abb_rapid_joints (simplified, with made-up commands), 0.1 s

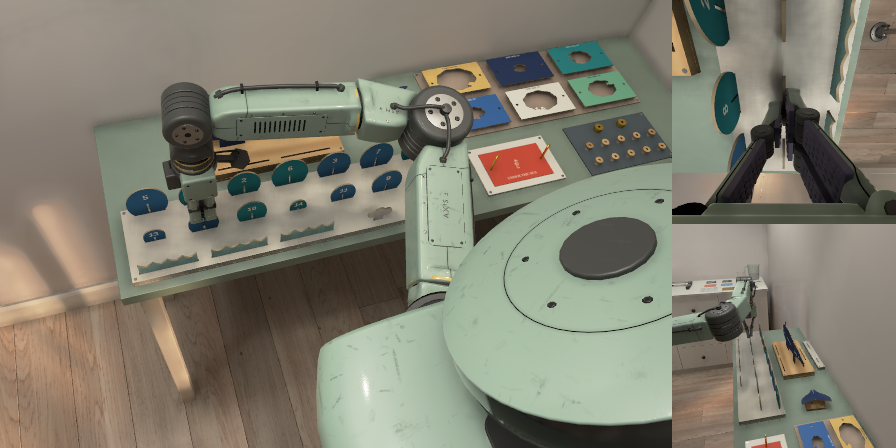R joints 27 101 -83 108 102 -93 -7, 641 225 60, 0 0 -100, -100 1 0, 2. Torso joints 556. Base. Camera 48 266 971, 47 -24 -85, -31 -94 9
MoveAbsJ [26.6,101.0,-83.4,107.7,102.5,-92.6,-7.5], v10, fine, tool0;
g_MoveTo 2.2;
Set_torso [555.6];
Set_base [0.0,0.0,0.0];

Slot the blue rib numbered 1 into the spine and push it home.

MoveAbsJ [26.7,102.2,-83.1,107.3,103.7,-92.6,-7.7], v50, fine, tool0;
g_MoveTo 0.0;
Set_base [-0.1,-0.3,0.0];
